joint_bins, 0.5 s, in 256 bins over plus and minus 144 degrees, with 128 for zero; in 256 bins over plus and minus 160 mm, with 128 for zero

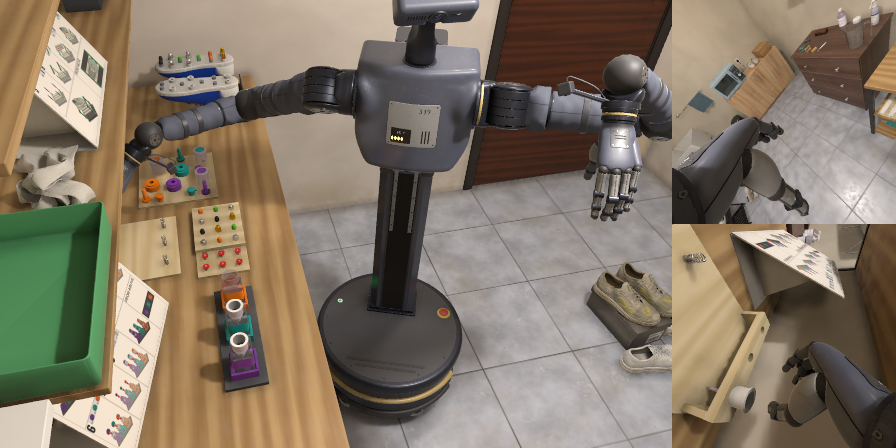R joints -47 45 63 89 67 -37 -68, 266 -802 163, 12 -73 -67, 99 14 2, 32, tips 14 14 124, 15 79 125, 7 43 74, -10 40 66, -22 39 59. L joints 114 79 -69 118 92 -98 39, 420 354 471, 0 0 -100, -100 0 0, 96, tips 15 12 123, 21 -106 124, 4 -106 125, -13 -107 122, -28 -104 102. Torso joints 740. Base. Camera 1352 -9 1184, -73 -10 -68, -15 99 1

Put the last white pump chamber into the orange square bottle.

129 128 127 121 135 131 119 86 128 128 128 128 128 128 128 128 128 128 128 128 128 128 128 128 128 128 128 128 128 128 255 128 128 128 128 128 128 128 128 128 128 128 128 128 128 128 128 128 128 128
